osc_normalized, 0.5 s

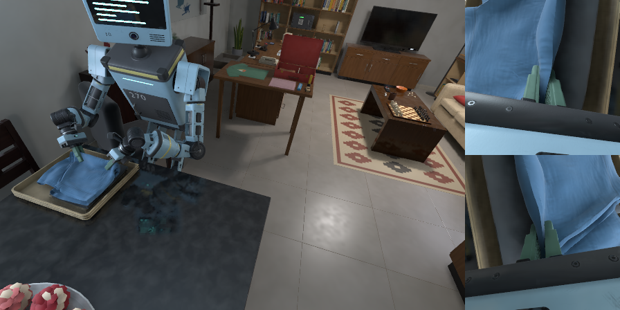R 483 -125 845, 32 57 -76, 93 -2 37, 9. L 482 23 846, 31 -58 -75, -92 1 -39, 10. Base. Camera 1147 748 1610, -78 -18 -60, -29 95 10

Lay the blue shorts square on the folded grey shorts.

[-0.042, 0.003, 0.029, 0.005, 0.015, -0.005, 0.88, -0.052, -0.002, 0.020, 0.005, 0.033, 0.000, 0.89, 0.000, 0.000, 0.000]
